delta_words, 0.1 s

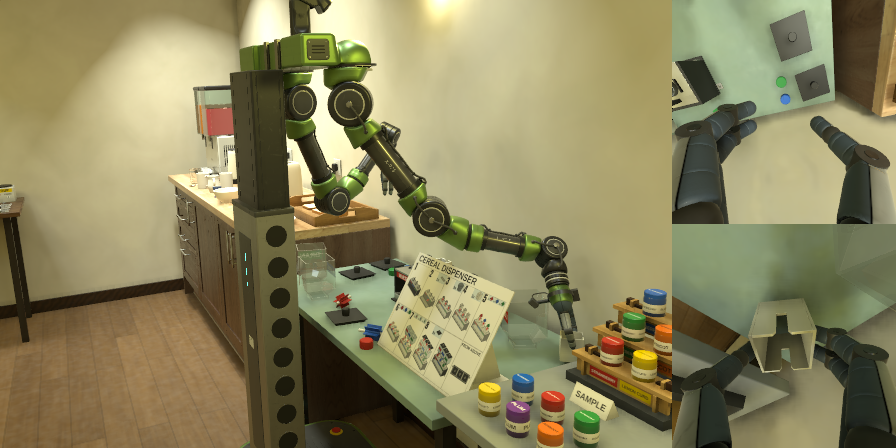R 608 685 1552, 25 97 -8, 30 0 95, 52, tips 0 -35 145, 12 35 146, -12 35 147. L 182 403 2400, 0 100 1, -10 -1 100, 59, tips 0 38 145, 12 -38 146, -12 -38 147. Base. Camera 1494, -1 22 98, 100 4 0

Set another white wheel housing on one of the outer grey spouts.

R right 6 up 54 away 17 ccw 3 tipright 2 close 15t500522495i500482496m500482496 L right 0 open 1t500500500i500500500m500500500 B500500500
